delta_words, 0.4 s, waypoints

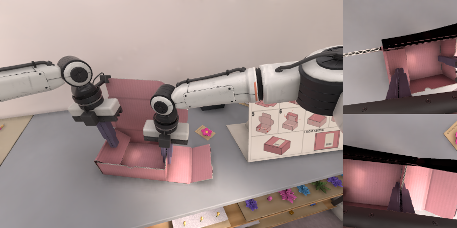R -14 485 321, 0 100 0, 99 0 -13, 3. L -195 419 342, 12 99 -1, 98 -12 -12, 0. Base. Camera 500, 0 65 76, 100 0 0

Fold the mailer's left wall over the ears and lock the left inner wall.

R left 2 down 17 tipaway 0 close 2 L left 3 down 9 away 2 tipright 1 open 5 B500500500
